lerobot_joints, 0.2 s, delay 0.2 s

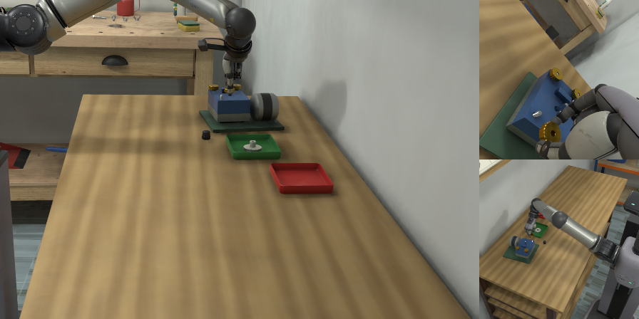R joints 154 55 -110 69 74 -94 -130, 80 -636 109, 0 0 -100, 100 5 0, 11, tips 12 22 104, 13 54 106, 6 38 53, -8 36 47. Torso joints 713. Base. Camera -1640 -605 549, 94 -4 -34, -2 -100 4
{"j1.pos": 154.0, "j2.pos": 55.2, "j3.pos": -109.9, "j4.pos": 69.4, "j5.pos": 73.9, "j6.pos": -94.1, "j7.pos": -130.1, "grip.pos": 14, "thumb_x.pos": 11.7, "thumb_y.pos": 22.0, "thumb_z.pos": 104.5, "index_x.pos": 12.6, "index_y.pos": 54.0, "index_z.pos": 105.5, "middle_x.pos": 5.9, "middle_y.pos": 37.5, "middle_z.pos": 52.8, "ring_x.pos": -8.2, "ring_y.pos": 35.7, "ring_z.pos": 47.1, "t1.pos": 713.4, "forward.pos": 0.0, "left.pos": 0.0, "turn_left.pos": 0.0}

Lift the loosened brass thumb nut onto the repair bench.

{"j1.pos": 146.9, "j2.pos": 47.7, "j3.pos": -107.8, "j4.pos": 89.6, "j5.pos": 91.7, "j6.pos": -69.4, "j7.pos": -104.2, "grip.pos": 0, "thumb_x.pos": 13.7, "thumb_y.pos": 30.0, "thumb_z.pos": 102.4, "index_x.pos": 14.2, "index_y.pos": 45.9, "index_z.pos": 103.3, "middle_x.pos": 5.8, "middle_y.pos": 37.1, "middle_z.pos": 53.1, "ring_x.pos": -8.2, "ring_y.pos": 35.3, "ring_z.pos": 47.5, "t1.pos": 713.3, "forward.pos": 0.1, "left.pos": 0.1, "turn_left.pos": 0.0}
